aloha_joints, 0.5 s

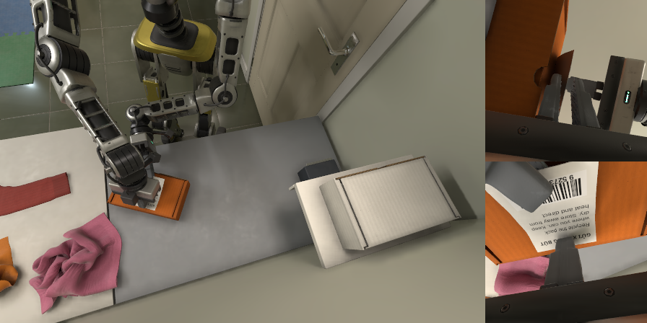R joints 65 -13 -70 39 40 -75 55, 575 66 80, 31 -2 -95, 5 100 0, 0. L joints 25 4 -71 78 -59 -92 7, 491 63 88, 89 44 -9, 8 3 100, 14. Torso joints 451. Base. Camera 638 304 757, -35 4 -93, -17 98 11
[0.438, 0.078, -1.237, 1.362, -1.037, -1.599, 0.114, 0.13, 1.131, -0.232, -1.225, 0.679, 0.701, -1.311, 0.952, 0.00, 0.451, 0.000, 0.000, 0.000]

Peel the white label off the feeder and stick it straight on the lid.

[0.343, 0.032, -1.312, 1.491, -1.138, -1.749, 0.031, 0.13, 1.128, -0.187, -1.233, 0.796, 0.708, -1.372, 0.999, 0.00, 0.450, 0.000, 0.000, 0.000]
